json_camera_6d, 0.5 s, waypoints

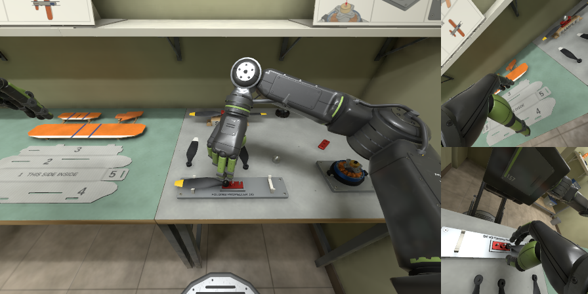R 27 55 414, -2 74 67, -39 61 -68, 29, tips 15 25 125, 24 69 125, 6 69 125, -10 40 66, -21 39 59. L -368 -29 287, 0 73 68, 0 68 -73, 96, tips 15 12 123, 21 -106 124, 4 -106 125, -13 -107 122, -28 -104 102. Base. Head 0 43. Camera 393, 0 -73 -68
{"right": {"position": [0.027, 0.055, 0.414], "rotation": [0.919, 0.279, -0.279, -0.394, 0.614, -0.684], "gripper": 0.029, "thumb": [0.015, 0.025, 0.125], "index": [0.024, 0.069, 0.125], "middle": [0.006, 0.069, 0.125], "ring": [-0.010, 0.040, 0.066], "little": [-0.021, 0.039, 0.059]}, "left": {"position": [-0.368, -0.029, 0.287], "rotation": [1.000, -0.001, 0.003, 0.003, 0.681, -0.733], "gripper": 0.096, "thumb": [0.015, 0.012, 0.123], "index": [0.021, -0.106, 0.124], "middle": [0.004, -0.106, 0.125], "ring": [-0.013, -0.107, 0.122], "little": [-0.028, -0.104, 0.102]}, "base": [0.000, 0.000, 0.000], "head": [-0.001, 0.751]}

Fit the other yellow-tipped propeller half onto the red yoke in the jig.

{"right": {"position": [0.058, 0.030, 0.439], "rotation": [0.397, 0.633, -0.665, -0.918, 0.268, -0.293], "gripper": 0.029, "thumb": [0.015, 0.025, 0.125], "index": [0.024, 0.069, 0.125], "middle": [0.006, 0.070, 0.125], "ring": [-0.010, 0.040, 0.066], "little": [-0.021, 0.039, 0.059]}, "left": {"position": [-0.368, -0.029, 0.287], "rotation": [1.000, -0.001, 0.002, 0.002, 0.681, -0.732], "gripper": 0.096, "thumb": [0.015, 0.012, 0.123], "index": [0.021, -0.106, 0.124], "middle": [0.004, -0.106, 0.125], "ring": [-0.013, -0.107, 0.122], "little": [-0.028, -0.104, 0.102]}, "base": [0.000, 0.000, 0.000], "head": [-0.003, 0.751]}
